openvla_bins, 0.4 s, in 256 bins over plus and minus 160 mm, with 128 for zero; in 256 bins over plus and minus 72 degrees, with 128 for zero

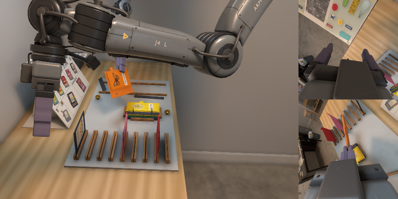R -120 -125 1195, 4 95 -30, -81 21 55, 4. L -212 46 564, -14 98 13, -31 -17 93, 94. Base. Camera 1496, 4 -88 -48

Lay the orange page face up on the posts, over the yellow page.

174 133 154 98 172 119 0 128 128 128 128 128 128 255 128 128 128
